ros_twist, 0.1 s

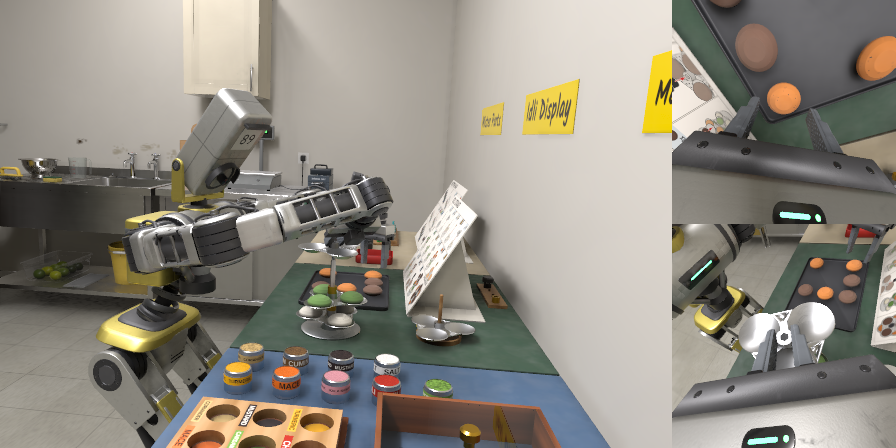R 418 -70 209, -52 64 -57, 77 63 0, 20. L 427 356 61, 0 0 -100, -89 45 0, 66. Base. Camera 711 -1140 441, -26 95 -17, 96 27 4

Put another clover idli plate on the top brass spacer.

right_twist: {linear: {x: 0.000, y: 0.000, z: 0.000}, angular: {x: 0.00, y: 0.00, z: 0.00}}
right_gripper: {position: 0.000}
left_twist: {linear: {x: 0.000, y: 0.000, z: 0.000}, angular: {x: 0.00, y: 0.00, z: 0.00}}
left_gripper: {position: 0.066}
cmd_vel: {linear: {x: 0.000, y: 0.000}, angular: {z: 0.00}}
